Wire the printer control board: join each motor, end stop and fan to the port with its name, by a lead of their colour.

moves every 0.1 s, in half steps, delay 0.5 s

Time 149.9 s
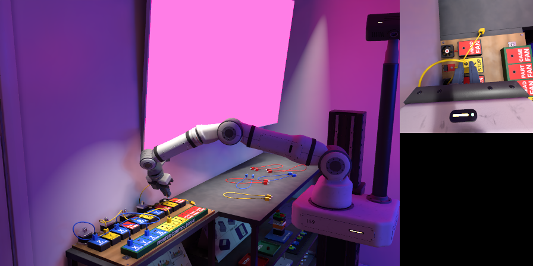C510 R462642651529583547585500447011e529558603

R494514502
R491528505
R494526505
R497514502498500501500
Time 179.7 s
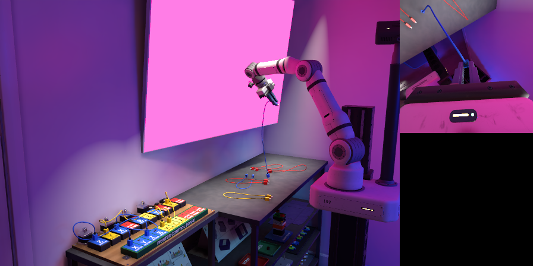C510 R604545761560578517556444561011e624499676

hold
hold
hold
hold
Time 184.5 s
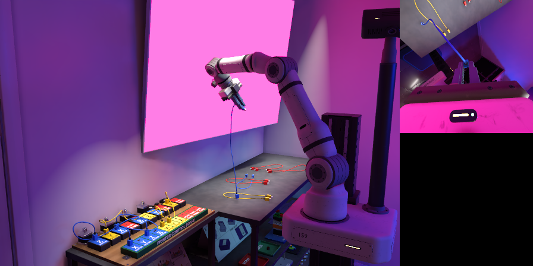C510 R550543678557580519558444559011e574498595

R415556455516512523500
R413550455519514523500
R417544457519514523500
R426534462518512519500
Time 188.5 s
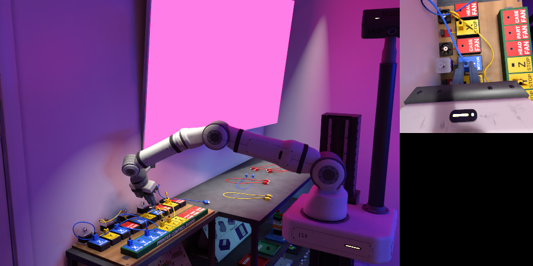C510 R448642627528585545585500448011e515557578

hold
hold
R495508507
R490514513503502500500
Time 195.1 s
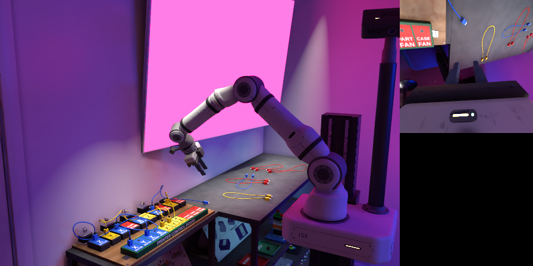C510 R506614652551581530514458590031e544517592

R490548529483472482500
R485552530483470482500
R482554529485470484500
R482558529485470484500
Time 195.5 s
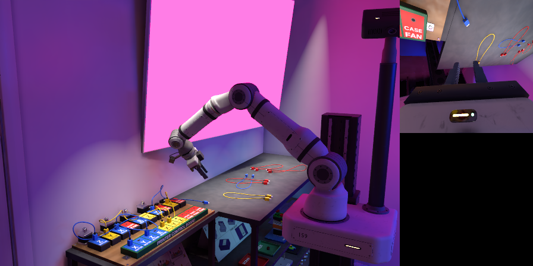C510 R506620657555578530493469595031e541523596

R484566528483472485500
R486574527484474487500
R489568519490482490500
R495554507496490495500
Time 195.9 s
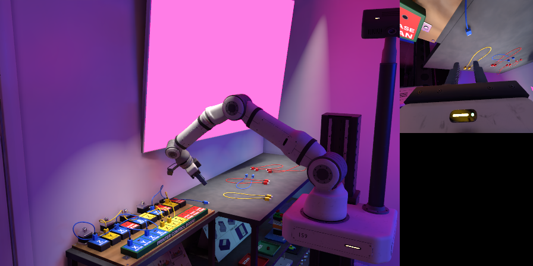C510 R503632664558574533466485593031e534537602

R498530501
hold
hold
hold
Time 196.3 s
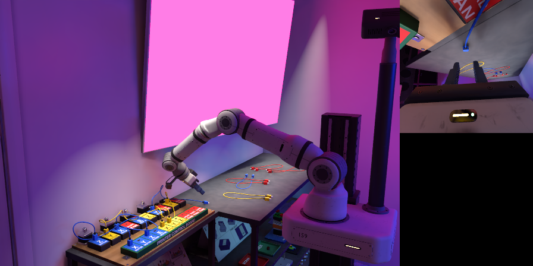C510 R501646669559572535450499587031e530548605

R511506504497504505500
R519514508495508509500
R524518511494508512500
R523522510495508509500
R519520508497504505500
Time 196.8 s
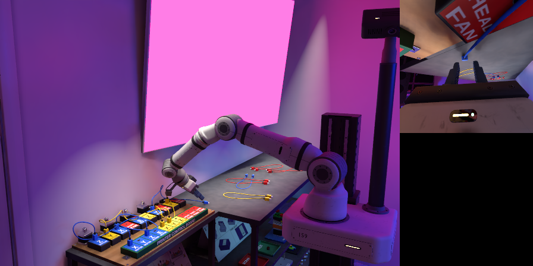C510 R500651670559572536448500585031e528554606

R515518506
R508510504
hold
hold
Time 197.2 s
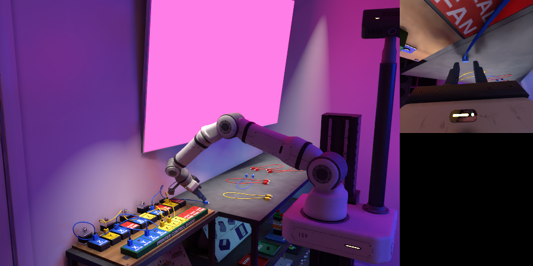C510 R504654671556576532451500587031e530552609

hold
R500498500498500501469
hold
R500500500
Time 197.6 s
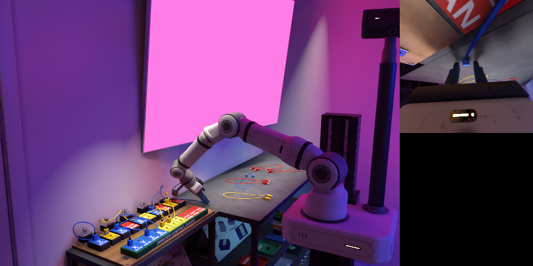C510 R507657673555578529453500588031e532553611

hold
hold
hold
hold
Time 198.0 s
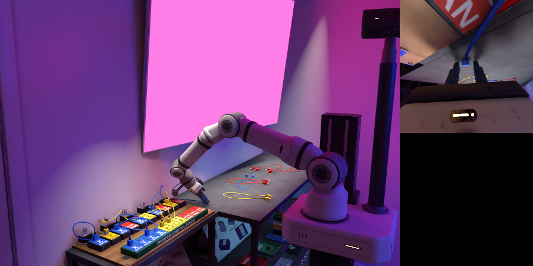C510 R507657673555578529453500588031e532553611

hold
R502472499
R502444496
R504420479507504505500
R509412460515508509500
R511410440521512514500
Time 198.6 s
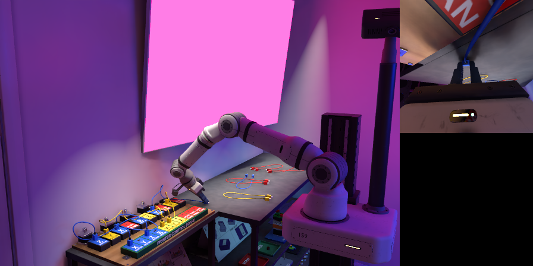C510 R507657673555578529453500588015e532553611

R511418427522514518500
R504428422523512523500
R499436419524512527500
R491444415522510528500
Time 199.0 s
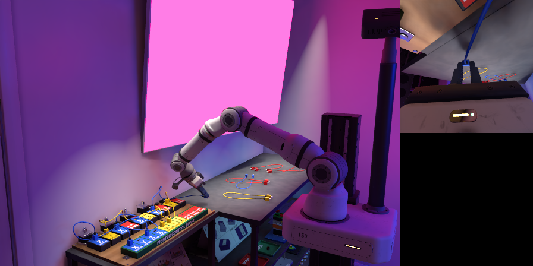C510 R507647671554579530454498589015e534544609

R483452411519508531500
R476460409516508533500
R471468406515506534500
R461478403510506535500
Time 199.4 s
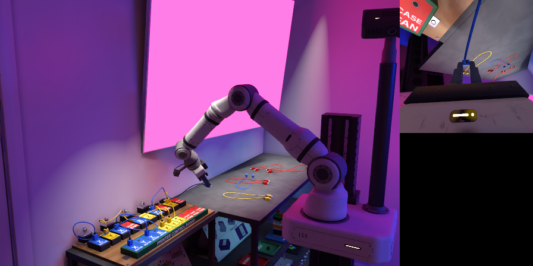C510 R509630657546580539463477590015e541521596

R456488400507504535500
R451494401505504535500
R449498400500504536500
R446500400496504537500
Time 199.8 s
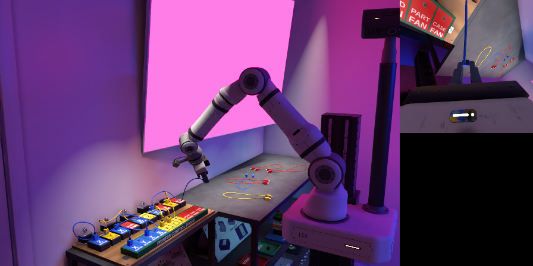C510 R505619638530582549477456587015e549507580

R444502398494504538500
R446502400492504537500
R444502401487506536500
R442502405486508534500
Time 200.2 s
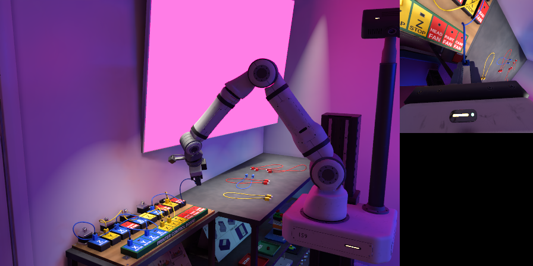C510 R496615616510583555493446584015e554500567

R440506409483510534500
R438510416479510532500
R437514425478512530500
R433522436478516527500
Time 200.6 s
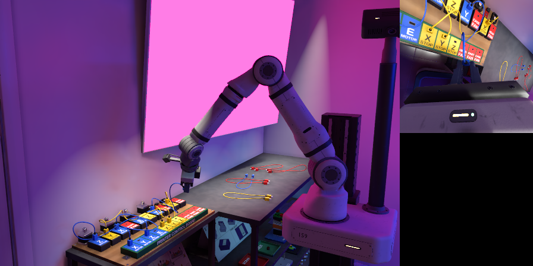C510 R484616594488585552510449585015e555498558

R428528445477518526500
R422536457476518524500
R422546470477518523500
R435568480481516518500
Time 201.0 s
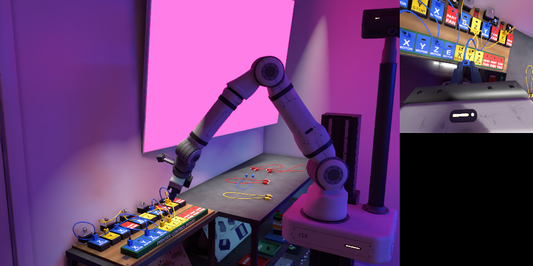C510 R471617575471585543527464589015e553499551

R453586486487512513500
R475580494493506508500
R493560498
R501530502
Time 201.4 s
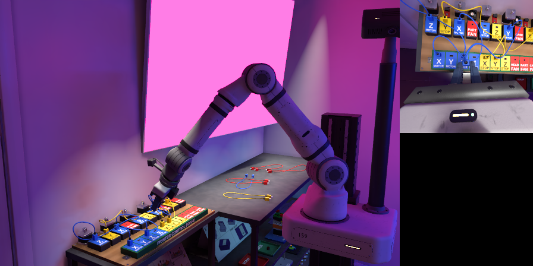C510 R456623563459585534544486589015e545506548

R501510502
hold
hold
R496510498
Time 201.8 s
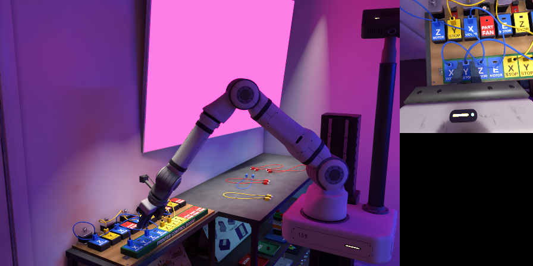C510 R445641559454584529553500585015e531520546

R493520498
R493520498
R497512500
R500510500
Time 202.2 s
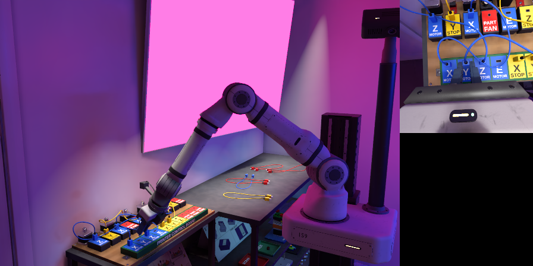C510 R446643559454584529553500585015e530520546

R500512500
R500514500
R500518500
R500524500
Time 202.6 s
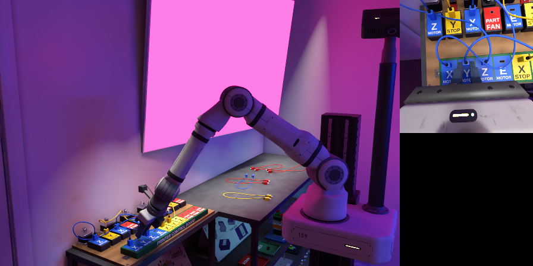C510 R444647559454584529553500585015e528523546

R501528502
R501530502
R501532502
hold
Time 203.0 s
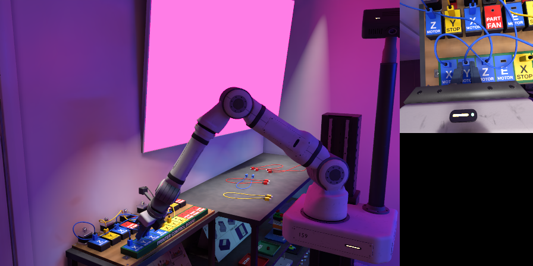C510 R444648559453583529553500585015e527525546

R501524502
hold
hold
R501512502
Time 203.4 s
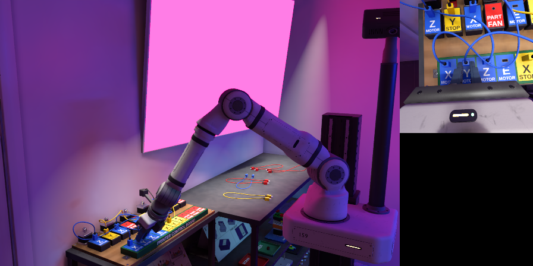C510 R444650559452583530553500585015e527526546

R500500500
R500498500
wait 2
R500498500500498500513
hold
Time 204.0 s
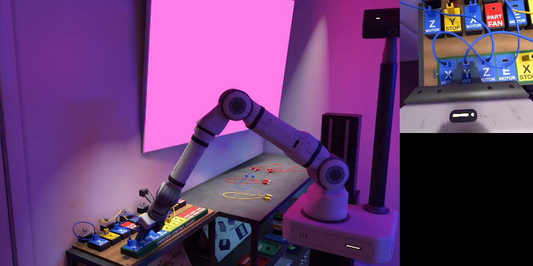C510 R444650559452583530553500585015e527526546

R500498500500500500500
hold
hold
hold
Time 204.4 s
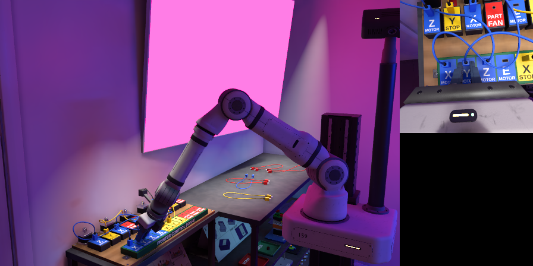C510 R444650559454584529553500585015e527525546

hold
hold
R513474494
R526448487
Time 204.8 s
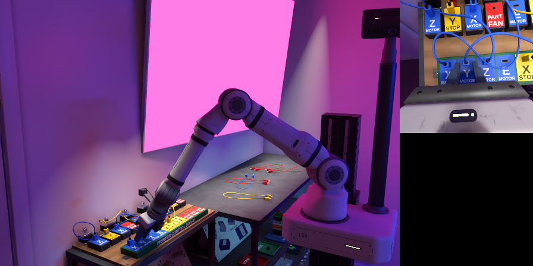C510 R444650559453584529552500585028e527525546

R537430488497502500500
R542430498495506497500
R539442517488510494500
R537458537482514494500
R540470553481520492500
R543472560481522492500
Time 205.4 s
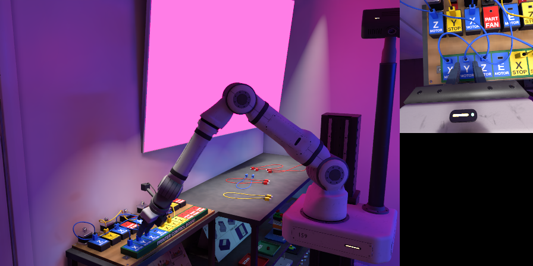C510 R448642557453584529552500585028e530520545

R551474567483526491500
R556476576481528489500
R558482579483530488500
R558486579483532485500
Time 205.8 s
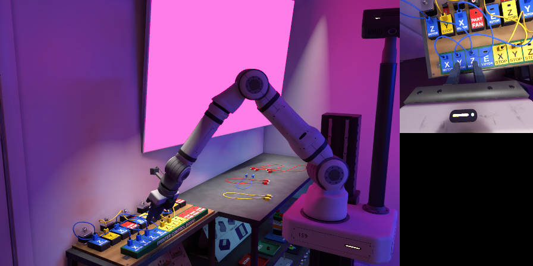C510 R456631562459588524560506580028e541509549

R557492578483532485500
R554494577482532484500
R554498574482530484500
R553498573482530484500
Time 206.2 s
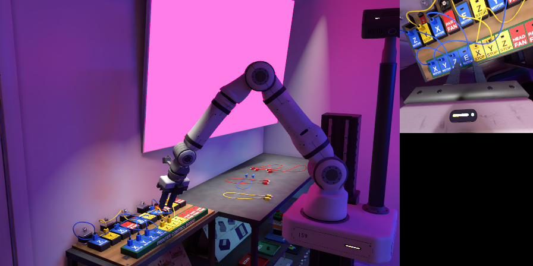C510 R467625577469593519575512566028e548503558

R551498570480530485500
R549500568477530487500
R549502568477528490500
R548500567477528493500
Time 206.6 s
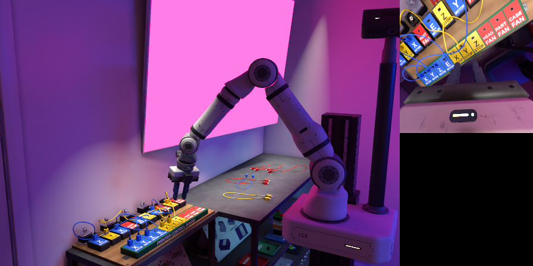C510 R480623594483598512589510544028e553500567

R547498565475528494500
R546498563475528497500
R546500563473526498500
R544500562473526501500
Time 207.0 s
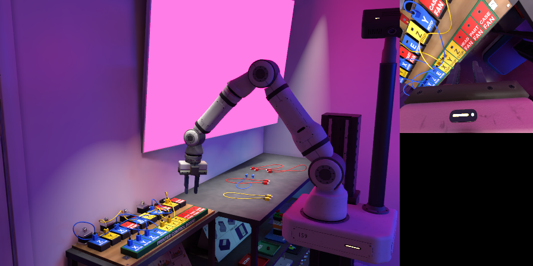C510 R491623609494600498597506522028e556501578

R543500560473526504500
R543500560472526507500
R541498562473526508500
R543500560473524511500
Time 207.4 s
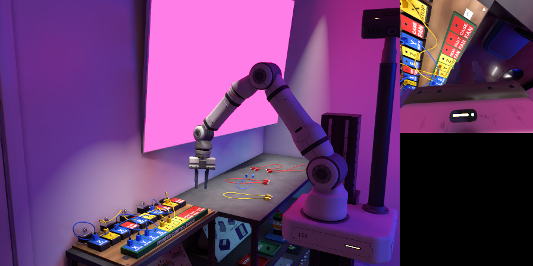C510 R501623623495598480600505500028e559504589

R543500560476524514500
R541498562475524517500
R540498560477524519500
R540498560478522520500
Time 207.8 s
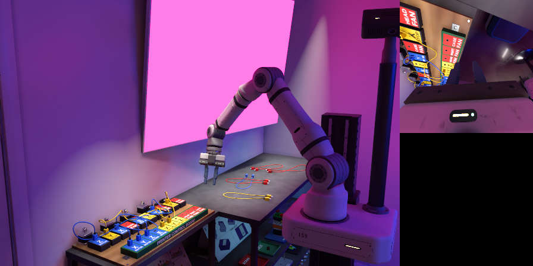C510 R511623636485591462598507480028e564508603

R540498560479522522500
R539500558480520523500
R532500546485516520500
R523498533491512515500
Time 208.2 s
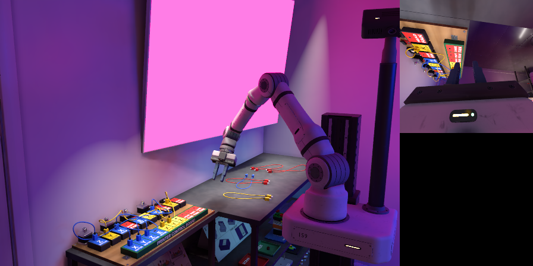C510 R520623649467580450591512460028e572513615

R511498517496506508500
hold
hold
R499500498500500500500
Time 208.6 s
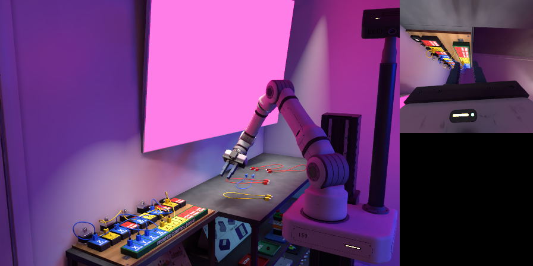C510 R529623662447565445581519444028e581521627

hold
B498500500
B496500500
B493500500
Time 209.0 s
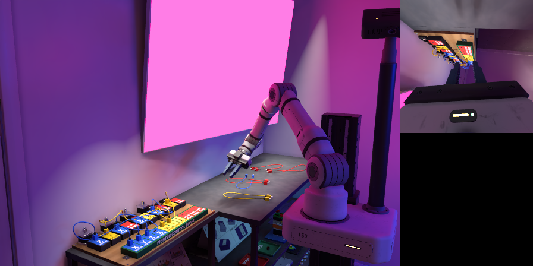C510 R531623665442560446578522441028e585524631

B490500500
B486500500
B483500500
B480500500
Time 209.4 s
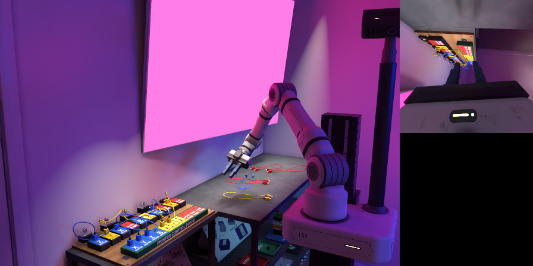C510 R531623665442560446578522441028e585524631

B478500500
B475500499
B472500499
B469500499
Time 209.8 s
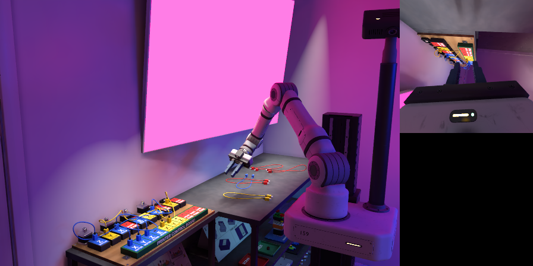C510 R534623669442560446578522441028e587524635

B466500499
B464500499
B462500499
B460500499
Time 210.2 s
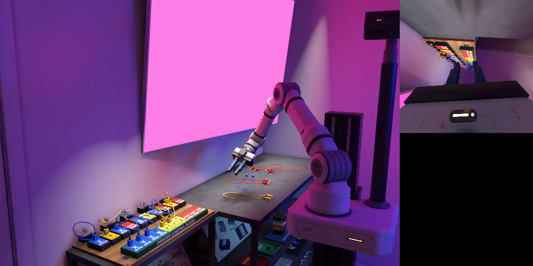C510 R539623678442560446578522441028e592524643

B459500499
B457500498
B455500498
B454500498
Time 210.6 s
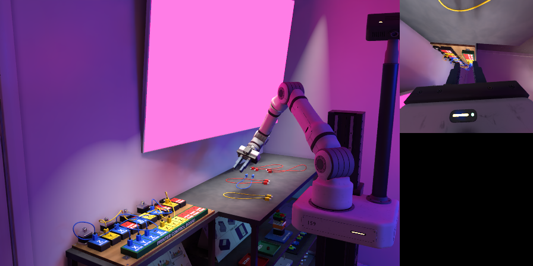C510 R548623693442560446578522441028e601524659

B453500498
B451501498
B450501497
B450501498
